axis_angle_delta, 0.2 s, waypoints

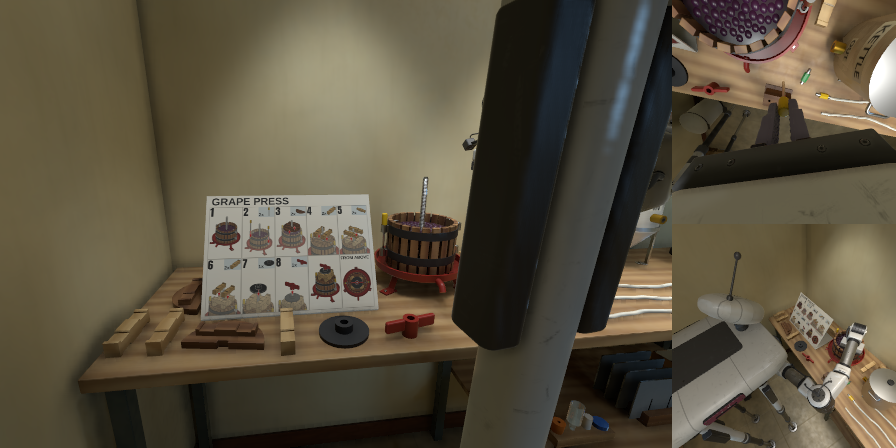R 599 -248 270, -2 0 -100, 33 -94 -1, 14. Base. Camera -17 314 407, 93 -26 -26, -27 -96 1

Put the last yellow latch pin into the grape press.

position: 5.5 -2.0 3.4; rotation: -0.19 -0.38 0.90 1.6; gripper: 0.0
base: 0.0 0.0 0.0
